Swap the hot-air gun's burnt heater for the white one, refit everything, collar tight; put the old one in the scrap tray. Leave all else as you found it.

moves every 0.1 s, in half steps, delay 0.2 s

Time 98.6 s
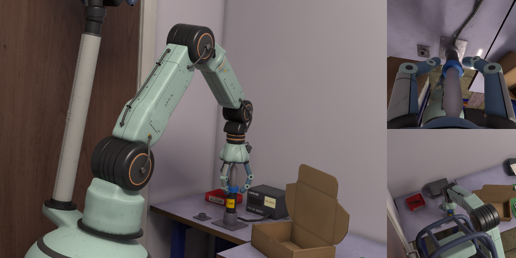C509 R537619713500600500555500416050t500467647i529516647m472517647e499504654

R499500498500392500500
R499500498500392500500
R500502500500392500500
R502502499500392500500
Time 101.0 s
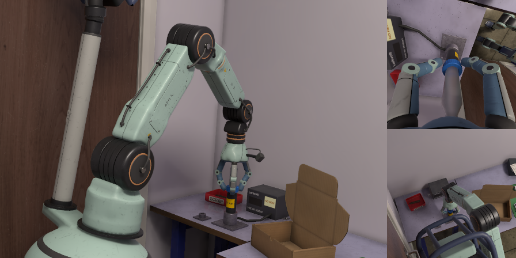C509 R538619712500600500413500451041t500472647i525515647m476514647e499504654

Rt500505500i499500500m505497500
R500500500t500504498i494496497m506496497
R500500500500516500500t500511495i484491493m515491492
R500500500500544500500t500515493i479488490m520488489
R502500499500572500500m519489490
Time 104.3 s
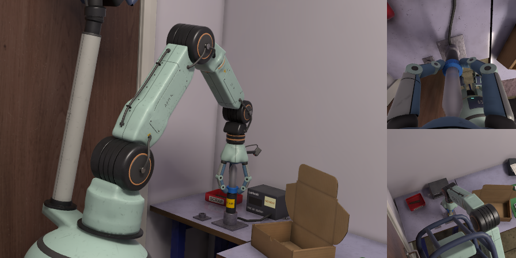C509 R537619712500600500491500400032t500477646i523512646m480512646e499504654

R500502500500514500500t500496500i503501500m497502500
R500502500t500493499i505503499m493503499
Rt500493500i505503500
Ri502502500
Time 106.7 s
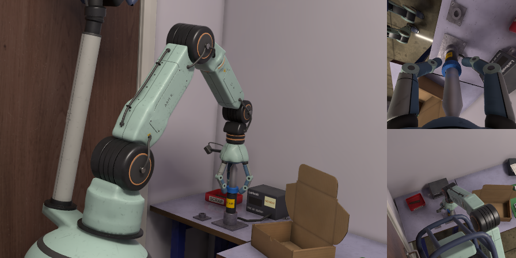C509 R537619712500600500576500565043t500471647i526515646m474515646e499504654

R500502500500500500500t500505500i496498500m499500500
Rt500500499i496498500m499500500
Rt500502500i499499500m501499500
R500502500500514500500t500515494i484490492m519489492
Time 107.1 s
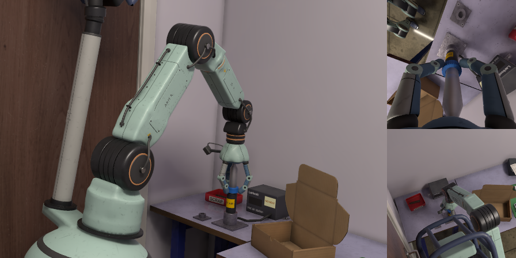C509 R537619712500600500572500570036t500476647i522513647m476514647e499504654

R500502500500538500500t500527487i471483481m532482481
R498502501500564500500t500533480i463479471m538477471
R498500501500582500500t500527485i469482478m531481479
R498500501500590500500t500522488i473484483m527483483
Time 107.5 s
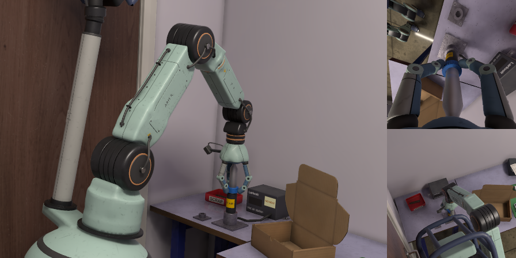C509 R537619712500600500580500560032t500478647i521512646m478514646e499504654

R498500501500592500500t500522489
R498500501500594500500
R498500501500594500500t500525487i470482480m530480480
R498500501500592500500t500528484i467480476m533478476
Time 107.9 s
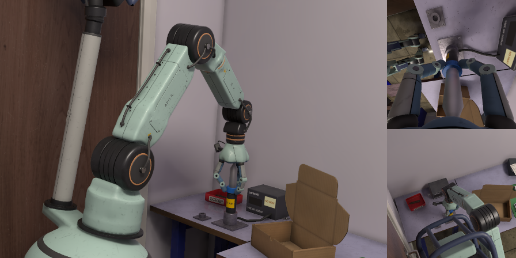C509 R537619712500600500600500500031t500479646i520512646m478514646e499504654

R498500501500592500500t500530482i464478472m536477472
R498500501500594500500
R498500501502594499500i463479472
R498500501502578499500i462481472m534474473
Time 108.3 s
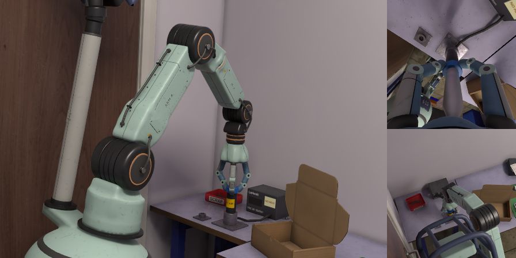C509 R537619713500600500577500436031t500479646i521512646m479514646e499504654

R501500502500556500500i460485471m531470473
R501500502500532500500i458488471m529469473
R501500502500514500500i456490471m528469474
hold
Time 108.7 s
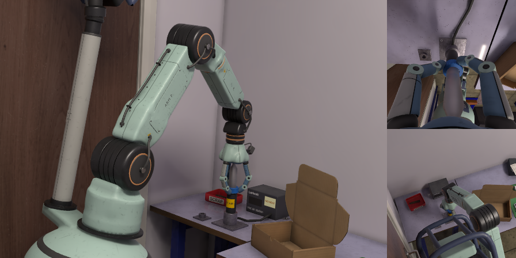C509 R537619713500600500529500404031t500479646i525505645m483518645e499505654

Ri457491471m528469473
hold
R501500502502512499500t501529482i456491471m529468473
R501500502502530499500
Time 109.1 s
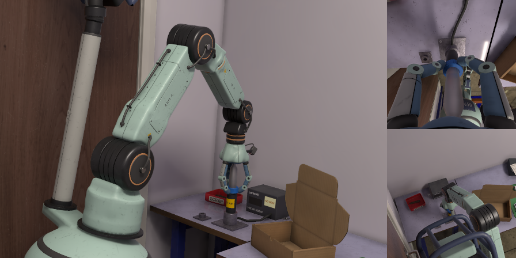C509 R537619713500600500524500403031t500479646i524507646m482516646e499505654

R501500502500542500500
R501500502500548500500t501529483i455493471m528466472
R501500502500540500500
R500500500500522500500t501528483i453498471m525461471
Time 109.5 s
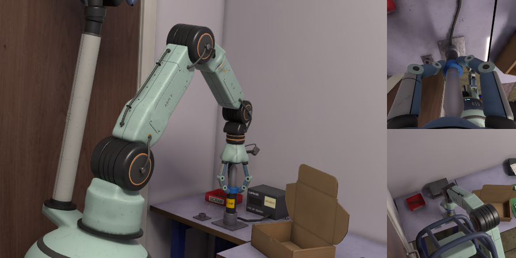C509 R537619713500600500508500400031t500480645i524505645m483518645e499505654

R502500499t501528483i452500471m523459471
Rt502528483i452501470m523458470
Rt502528484i451502471m522457470
R502500499500514500500t502528483i451503470m522456469
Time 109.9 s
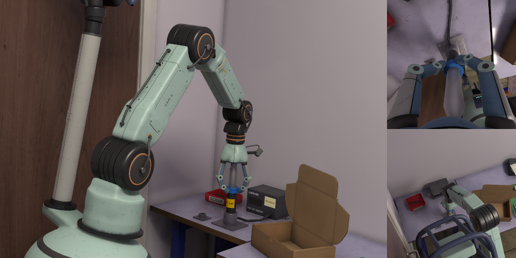C509 R537619713500600501492501400031t500480645i525502645m486520645e499505654

R502500499500528500500t502528483i450504470m522455469
R502500499499538498500t502528483i450505470
R504500499499542498500t503528483m520454469
R504500499499536498500t503528483
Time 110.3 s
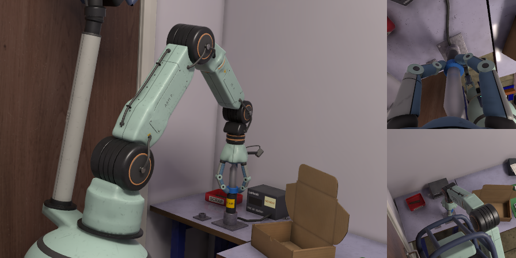C509 R537619713500600501482501402031t500480645i526500645m489522644e499504654

R503500497t503528483m516452471
Rt503528483i453510472
Rt503528483
Rt503528483i453510472
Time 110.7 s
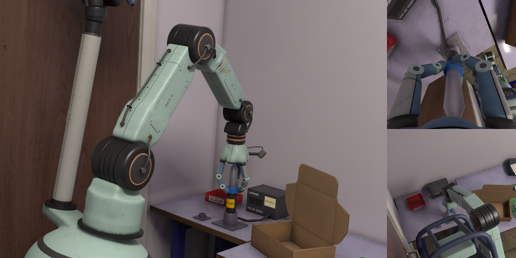C509 R538619713500600501465501406030t500481645i523497644m490524644e499505654

Rt502515493i469502485m519470482
Rt500499500i499500500m501500500
Rt500498500i502501500m499501500
Rt500497500i503503500m496502500
Rt500490500i508509500m489502500
R500502500500502500500t500477501i517518501m476502502
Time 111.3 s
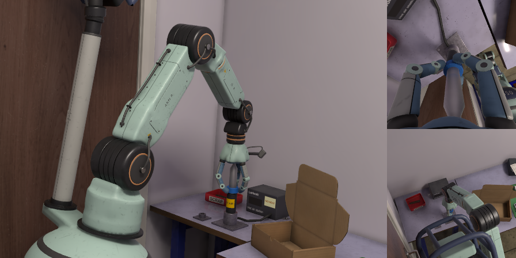C509 R538619713500600500464500407036t500478645i526497645m490526644e499505654

R500502500t500482501i513519502m479498502
Ri505514501
Rt500498500i499508501m493496501
Ri498504500
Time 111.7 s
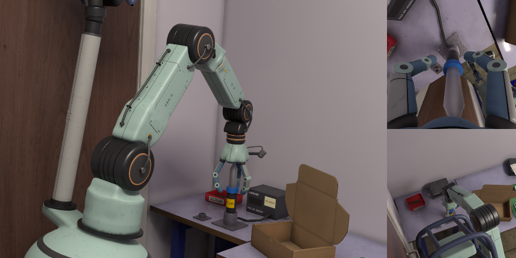C509 R537619713500600500463500407068t500458646i540515646m468526646e499504654

Rm498498500
Ri499501500
Rm499499500
hold
R500492500
R500474500
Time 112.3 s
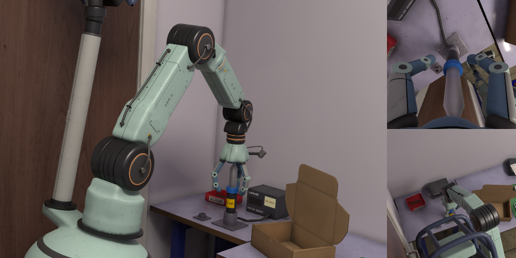C509 R537619713500600500463500407070t500457646i537521646m463522647e499504654

R500448500
R499426498
R499412498
R500408500
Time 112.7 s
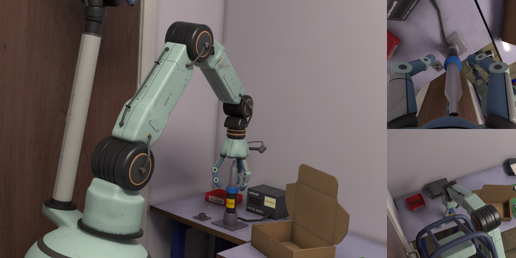C509 R538613713500600500463500407070t500457646i537521646m463522647e498502652

R497408497
R491412489
R479428474
R465452454
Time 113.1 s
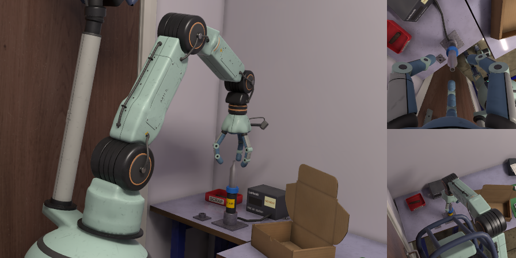C509 R537593712500600501463501407070t500457646i537521646m463522647e493497645

R461472449
R469484458
R480494475
R491498489
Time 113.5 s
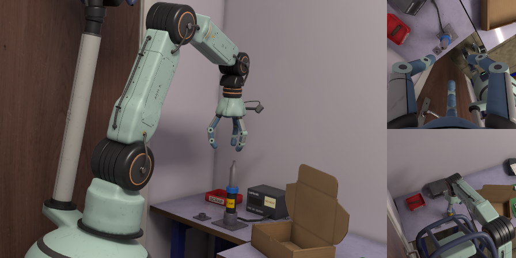C509 R531581704501600501463501407070t500457646i537521646m463522647e486491634

hold
hold
hold
hold
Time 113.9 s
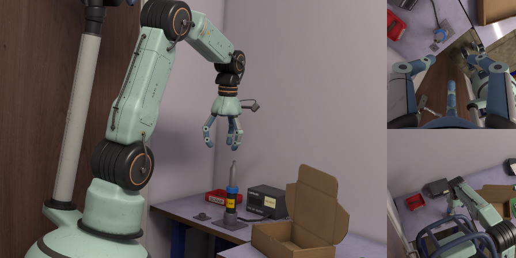C509 R528580701500600500463501407070t500457646i537521646m463522647e483490631

hold
hold
hold
hold
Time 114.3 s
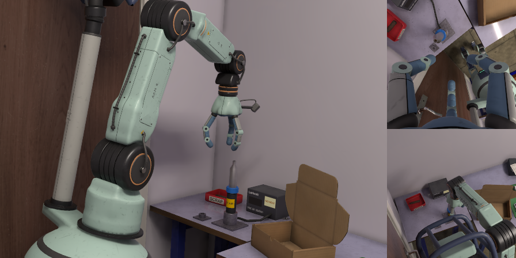C509 R528581701500600500463500407070t500457646i537521646m463522647e483490631

hold
hold
hold
hold
